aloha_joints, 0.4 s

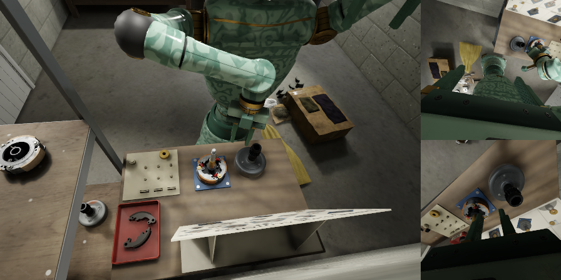R joints 127 28 -112 121 -114 91 -95, 440 -113 999, 23 -10 -97, 38 92 0, 35. L joints 161 28 -103 86 -92 140 -173, 373 139 1322, 3 -1 -100, 0 -100 1, 110. Torso joints 281. Base. Camera 781 -286 1527, -55 12 -83, 14 99 6
[2.802, 0.487, -1.794, 1.501, -1.614, 2.447, -3.014, 1.00, 2.223, 0.491, -1.953, 2.111, -1.989, 1.592, -1.664, 0.31, 0.281, 0.000, 0.000, 0.000]

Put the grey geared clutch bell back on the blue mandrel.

[2.803, 0.488, -1.793, 1.501, -1.614, 2.447, -3.013, 1.00, 2.106, 0.366, -1.859, 1.813, -1.778, 1.627, -1.688, 0.49, 0.281, 0.000, 0.000, 0.000]
